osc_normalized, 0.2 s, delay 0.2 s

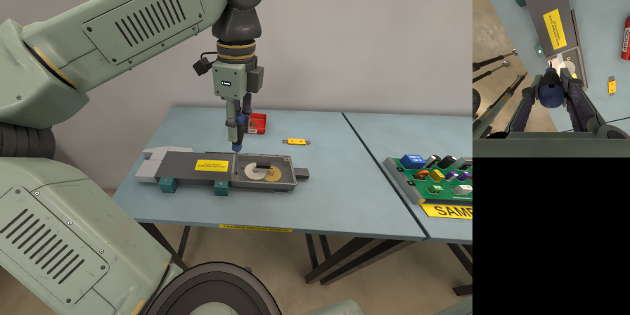R 547 -120 224, 0 0 -100, 76 -65 0, 31. Base. Head -17 45. Camera 234 -24 459, 68 -21 -71, -29 -96 0

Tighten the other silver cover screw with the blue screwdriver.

[-0.003, -0.004, -0.013, -0.006, -0.005, -0.334, 0.99, 0.000, 0.000, 0.000, 0.000, 0.000]
